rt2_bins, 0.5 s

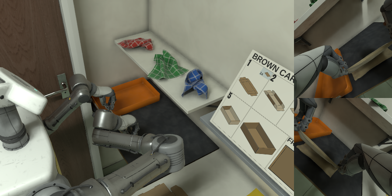R 495 224 125, 14 3 -99, 97 19 14, 0, tips 17 41 136, 25 54 136, 6 53 136, -11 51 132. L 494 432 132, 14 0 -99, -99 2 -14, 0, tips 17 -40 135, 26 -54 136, 7 -53 136, -11 -52 131. Base. Camera 96 -624 1108, 39 67 -64, 86 -51 -1

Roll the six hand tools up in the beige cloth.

0 108 128 104 130 120 128 255 128 128 128 128 128 128 128 128 128 128 128 128 106 128 102 127 119 128 255 128 128 128 128 128 128 128 128 128 128 128 128 128 128 128
